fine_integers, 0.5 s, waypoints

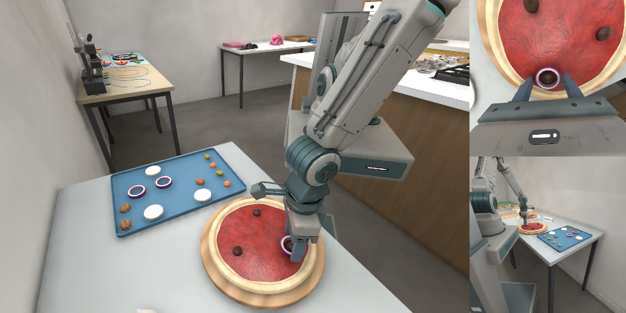R 445 -102 848, 1 -1 -100, -98 -19 0, 62. Base. Camera 771 -159 1285, -81 -19 -56, -22 98 -1
44490,-10220,84820,24175,-20043,122,6171,0,0,0

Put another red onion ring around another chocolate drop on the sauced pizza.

42616,-18569,88650,24925,-19142,24,6671,25,0,2
